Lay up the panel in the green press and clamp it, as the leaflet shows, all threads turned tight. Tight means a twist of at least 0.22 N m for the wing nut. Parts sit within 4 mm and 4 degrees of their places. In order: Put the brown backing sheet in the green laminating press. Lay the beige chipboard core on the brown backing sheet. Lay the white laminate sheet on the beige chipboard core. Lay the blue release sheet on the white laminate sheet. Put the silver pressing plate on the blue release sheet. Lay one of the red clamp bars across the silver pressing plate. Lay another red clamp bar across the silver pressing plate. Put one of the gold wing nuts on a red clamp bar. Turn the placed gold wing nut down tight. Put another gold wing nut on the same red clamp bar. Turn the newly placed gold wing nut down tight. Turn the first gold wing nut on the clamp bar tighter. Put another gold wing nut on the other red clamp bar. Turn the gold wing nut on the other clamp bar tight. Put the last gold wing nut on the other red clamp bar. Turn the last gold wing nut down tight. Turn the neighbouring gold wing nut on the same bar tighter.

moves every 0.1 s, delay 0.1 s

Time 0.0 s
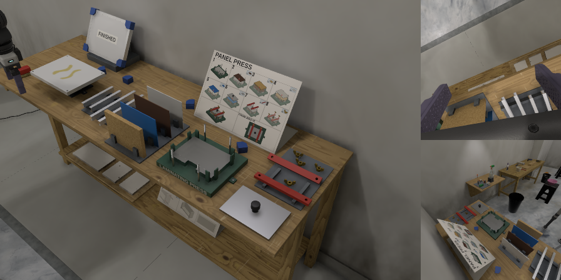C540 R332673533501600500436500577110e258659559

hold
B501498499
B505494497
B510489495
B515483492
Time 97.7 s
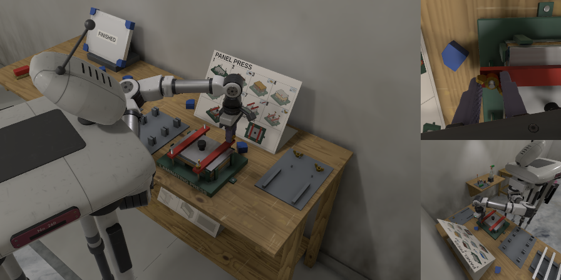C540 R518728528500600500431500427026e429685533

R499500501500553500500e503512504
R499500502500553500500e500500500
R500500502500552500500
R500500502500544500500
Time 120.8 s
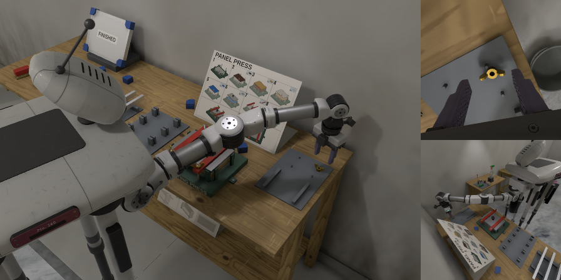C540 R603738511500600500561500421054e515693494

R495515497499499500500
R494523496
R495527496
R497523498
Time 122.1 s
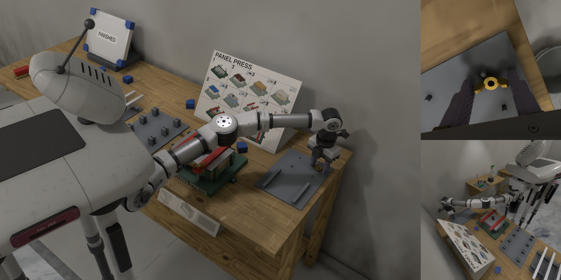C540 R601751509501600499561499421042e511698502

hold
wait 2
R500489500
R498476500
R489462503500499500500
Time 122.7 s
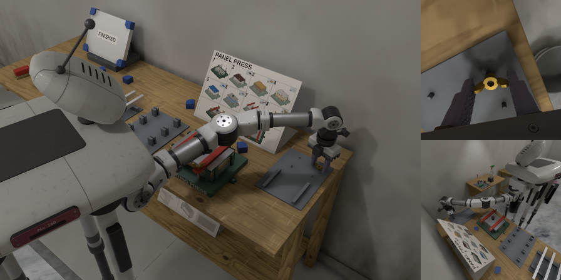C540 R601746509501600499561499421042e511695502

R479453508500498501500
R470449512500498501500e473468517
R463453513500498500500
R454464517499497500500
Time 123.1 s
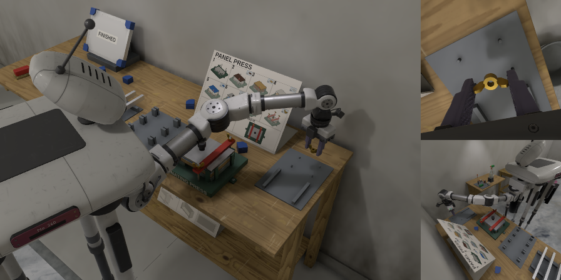C540 R588725514501600500564500423042e499682509

R447477520499497501500
R442489521499497501500
R440497521499497501500
R439500522499497501500
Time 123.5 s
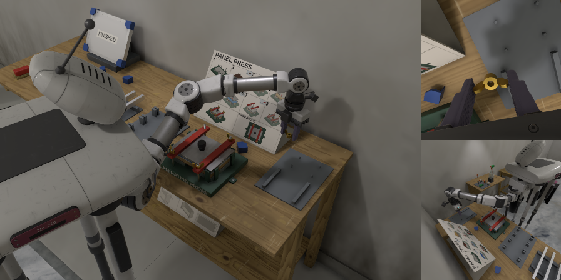C540 R564718522501600500567499426042e475675523

R439501522499497500500
R439500522500497500500
R439500522500497501500
R440500522499497501500
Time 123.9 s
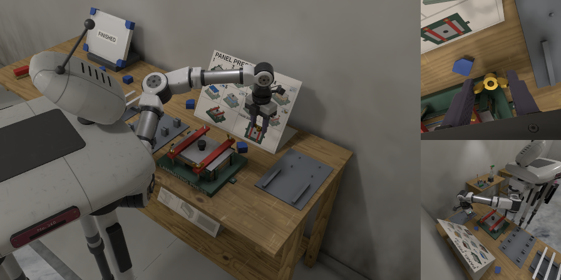C540 R537718532501600500570500429042e448673529

R440501522499497500500
R439501522499497500500
R440500521499497501500
R445500520500497501500
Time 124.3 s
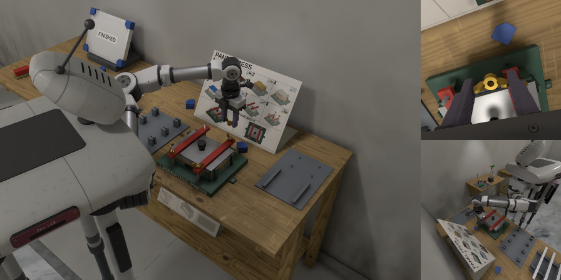C540 R511718541500600499573499432042e422674528

R451500518500498500500
R464500513500498500500
R478500508
R490500504
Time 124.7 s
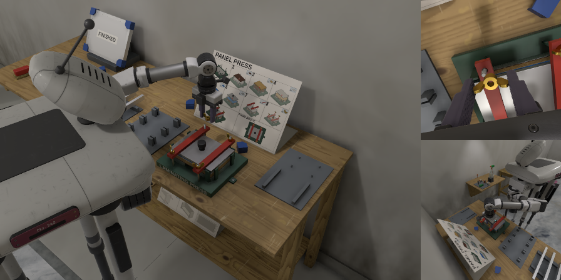C540 R494718547500600500575499434042e408676524

hold
hold
hold
hold
R500506500
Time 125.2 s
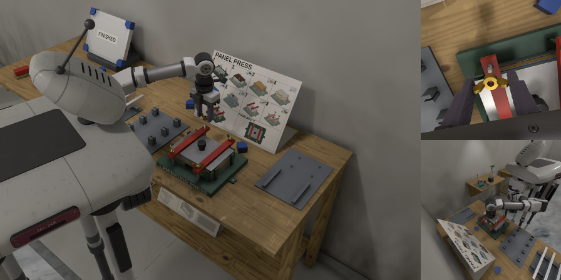C540 R494718547500600500575500434042e408676524

R500512501
R499513501
R500511500
R500510500
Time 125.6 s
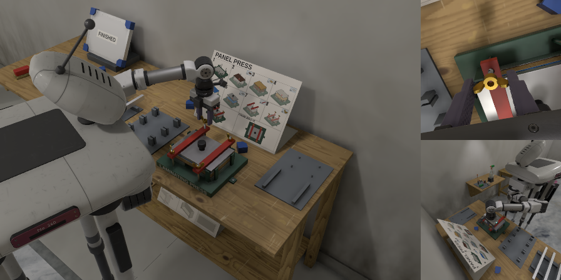C540 R494723547500600500575500434042e407678525

R500509500
R500509500
R500509500
R500507500
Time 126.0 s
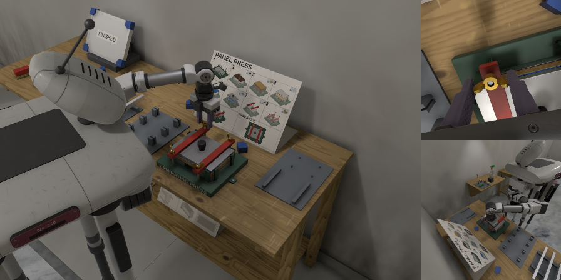C540 R494728547500600500575500434042e407680525

R500504500500504500500
R501503500500523500500
R501503500499544500500
R501503499499554500500
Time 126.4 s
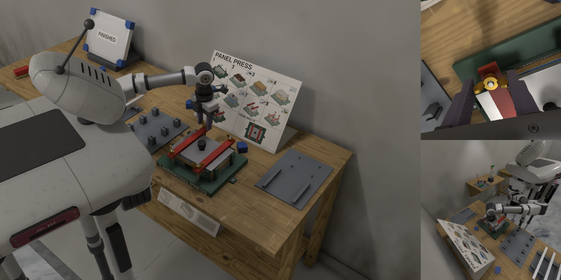C540 R493728547500600500550500413042e407683527

R501502499499556500500
R501502499499556500500e501511504
R501502499499552500512e500503501
R501502499499533500500
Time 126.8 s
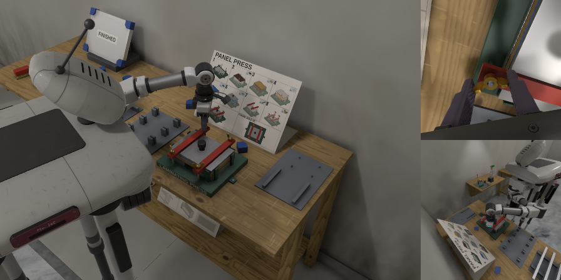C540 R493728547499600500466500406042e407687528

hold
hold
R501502499499501500500
hold
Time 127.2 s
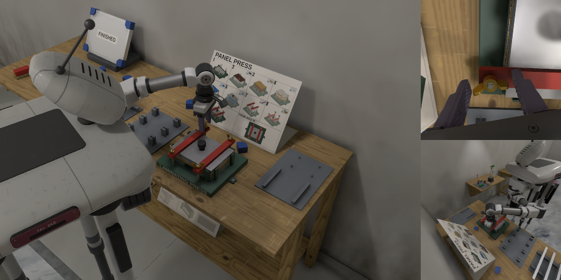C540 R494729547499600500461499408054e407688529

hold
hold
R488495507500498499500
R479491516
R488493524
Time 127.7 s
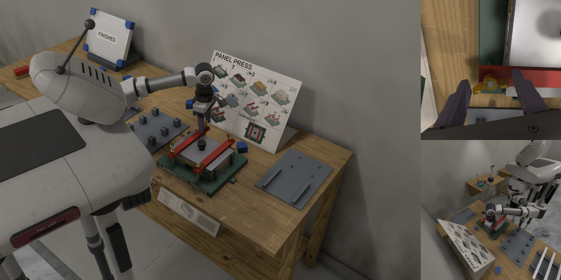C540 R490727549500600500463500407054e404688527

R503499527500499500500
R515502523
R520500516501498500500
R525500504501497500500
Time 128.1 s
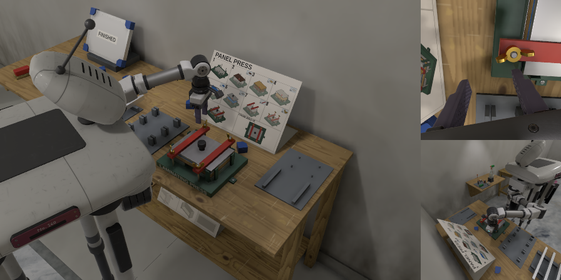C540 R492726559500600499464499407054e411688530

R527500493
R521500483500498500500
R511500476500497500500
R495500477500497500500
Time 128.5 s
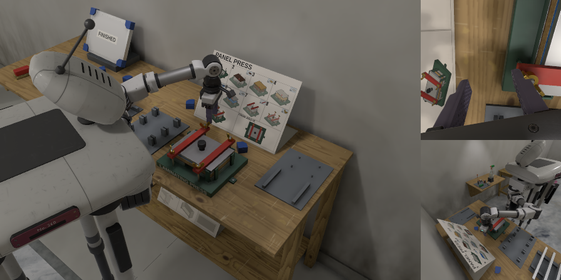C540 R502726556500600500468500405054e417686531

R482500482500498500500
R474500494500498500500
R471500506499497500500
R476500516499497500500
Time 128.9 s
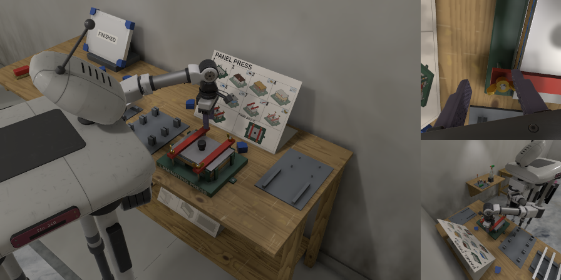C540 R492726551500600500472500404054e407687528

R487500523500498500500
R502501523500498500500
R515501519500497500500
R525501508
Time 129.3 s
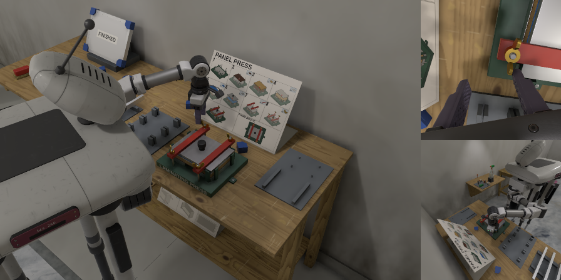C540 R492727560500600499475499403054e409687529

R529500497501498500500
R523500485501497500500
R513500478500497500500
R498500477500498500500
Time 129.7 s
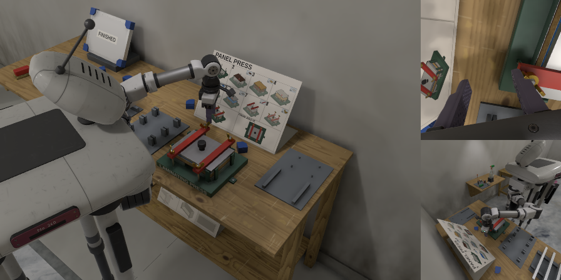C540 R501727555500600500479500402053e416686531

R485500480500498500500
R474500490500497500500
R470500502499497500500
R474500514499498500500
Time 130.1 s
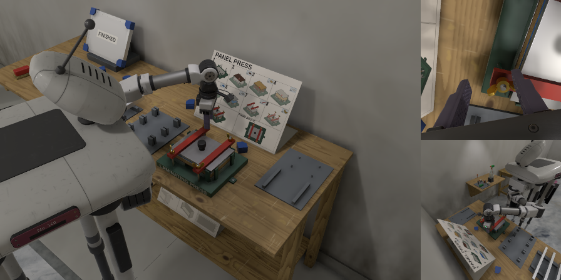C540 R494727550500600500482501402054e406686528

R484500522500498500500
R500500524500498500500
R513501521500498500500
R523501511500497500500
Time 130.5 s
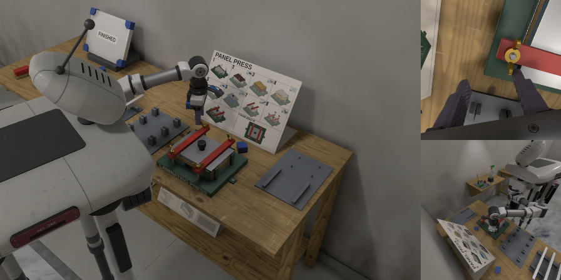C540 R490727559501600499485499401054e408687529

R528500500501497500500
R525500488501498500500
R516500479500498500500
R501500476500498500500
